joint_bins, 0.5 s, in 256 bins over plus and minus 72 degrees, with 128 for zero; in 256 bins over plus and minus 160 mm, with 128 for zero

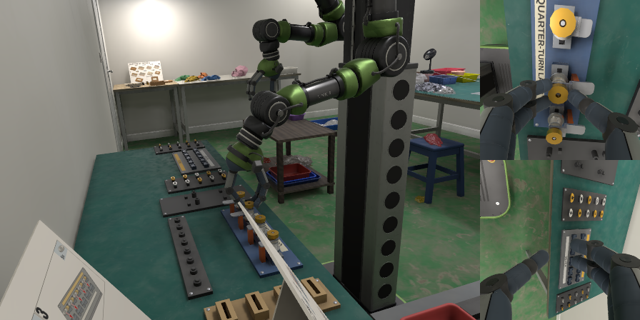R joints -9 -46 143 0 -108 2, 224 -198 249, 47 7 -88, 87 12 48, 26, tips 0 -22 145, 12 21 147, -12 21 147. L joints 4 -12 93 7 -42 169, 436 238 71, -2 0 -100, 100 -5 -2, 18, tips 0 18 146, 12 -18 147, -12 -17 147. Torso joints 830. Base. Camera 707 1006 450, -30 -90 -31, -94 33 -6

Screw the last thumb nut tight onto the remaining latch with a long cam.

128 128 128 128 128 128 52 128 128 128 128 128 128 128 128 128 128 128 128 130 128 124 2 128 123 125 128 132 126 128 131 126 128 128 128 128
